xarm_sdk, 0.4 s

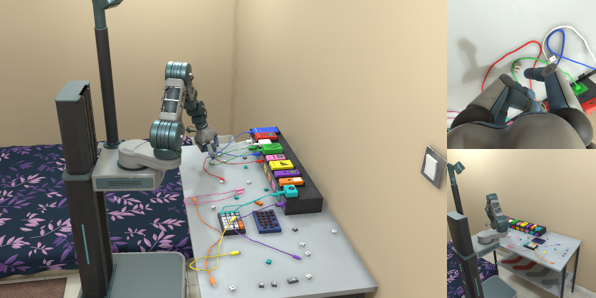R 392 271 56, 30 5 -95, 94 15 30, 0, tips 0 21 128, 20 0 157, 0 -19 95, -20 0 158. Base. Camera 322 -1707 1115, 6 89 -46, 100 -6 2
arm.set_servo_cartesian([392.4, 271.2, 55.9, 162.4, 0.0, 98.8])
arm.set_gripper_position(0)
arm.move_thumb(0.0, 21.5, 128.0)
arm.move_index(19.9, 0.0, 157.0)
arm.move_middle(0.0, -18.6, 95.3)
arm.move_ring(-20.0, 0.0, 157.7)
base.move(0.0, 0.0, 0.0)

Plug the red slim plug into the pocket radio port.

arm.set_servo_cartesian([393.1, 269.0, 50.0, 160.6, 0.0, 122.7])
arm.move_thumb(0.0, 27.4, 121.6)
arm.move_index(20.2, 0.0, 157.1)
arm.move_middle(0.0, -23.3, 98.0)
arm.move_ring(-20.5, 0.0, 157.5)
base.move(0.1, 0.0, 0.0)
